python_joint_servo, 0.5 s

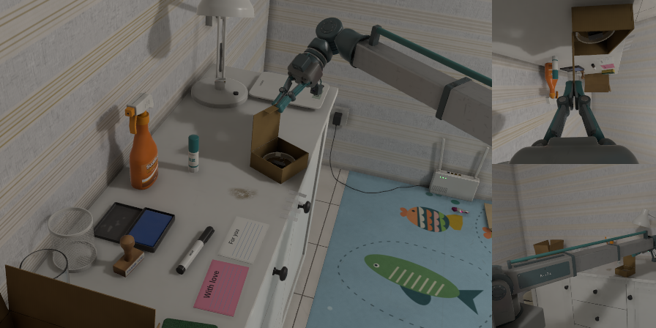R joints 34 91 237 237 56 -98 -94, 904 -349 939, 35 75 -56, -91 42 0, 1. Torso joints 560. Camera 655 843 1619, 21 -79 -58, -95 -30 6
arm.servo_j([0.592, 1.587, 0.237, 0.237, 0.977, -1.713, -1.645])
arm.gripper.move(0.001)
torso.move(0.560)

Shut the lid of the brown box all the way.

arm.servo_j([0.609, 1.565, 0.190, 0.190, 1.038, -1.480, -2.038])
arm.gripper.move(0.000)
